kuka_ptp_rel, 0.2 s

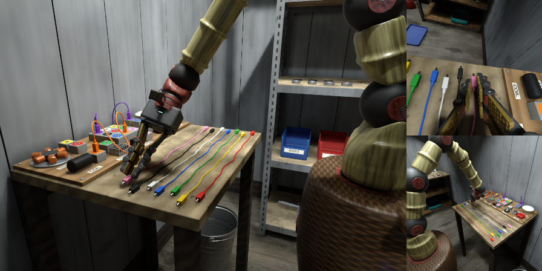R joints -8 19 17 110 75 43 27, 576 265 34, 16 69 -71, 96 4 26, 11. Torso joints 77. Base. Camera 192 737 310, 37 -87 -31, -92 -39 0

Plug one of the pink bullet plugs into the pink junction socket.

PTP_REL {A1 -0.61, A2 -1.94, A3 -3.03, A4 -0.22, A5 -9.48, A6 -1.67, A7 4.49}
GRIP(0.1)
